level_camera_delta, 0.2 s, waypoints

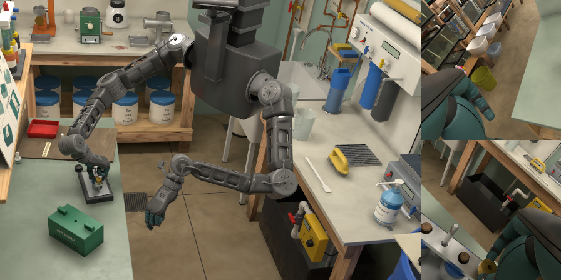R -299 1233 1546, 0 100 0, 88 0 48, 9, tips 16 30 124, 16 64 125, 7 45 63, -10 43 56. L -51 1154 1233, 0 100 -1, 54 1 84, 16, tips 15 -25 124, 15 -69 126, 7 -43 74, -10 -40 66. Base. Camera 1342, 6 54 84, 99 -12 0

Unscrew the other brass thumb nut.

R502500500500500500491t499506498i501496498m500500500r500499500 L500500500500500500499t500500500i500500500m499500500r500500500 B500500500
